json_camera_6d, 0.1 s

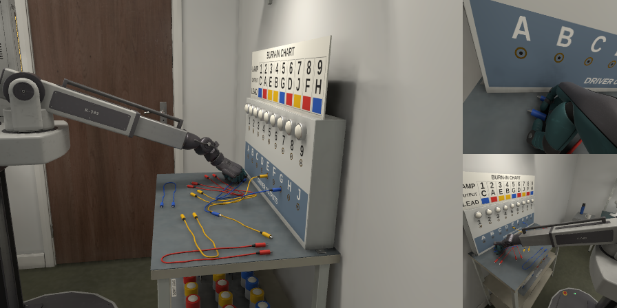R 21 124 1517, 13 78 61, 95 8 -31, 5, tips 19 30 103, 19 65 103, 6 36 86, -9 31 78, -18 32 70. Base. Camera 469, 2 -97 -23
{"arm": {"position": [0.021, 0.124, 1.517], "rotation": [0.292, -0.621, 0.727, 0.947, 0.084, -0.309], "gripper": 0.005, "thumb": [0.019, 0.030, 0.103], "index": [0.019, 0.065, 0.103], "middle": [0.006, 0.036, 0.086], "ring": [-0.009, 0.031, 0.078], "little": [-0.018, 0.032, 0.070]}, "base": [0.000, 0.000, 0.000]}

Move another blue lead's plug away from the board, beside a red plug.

{"arm": {"position": [0.021, 0.130, 1.519], "rotation": [0.298, -0.617, 0.729, 0.946, 0.090, -0.311], "gripper": 0.000, "thumb": [0.020, 0.050, 0.095], "index": [0.022, 0.047, 0.093], "middle": [0.006, 0.035, 0.083], "ring": [-0.009, 0.031, 0.075], "little": [-0.016, 0.031, 0.066]}, "base": [0.000, 0.000, 0.000]}
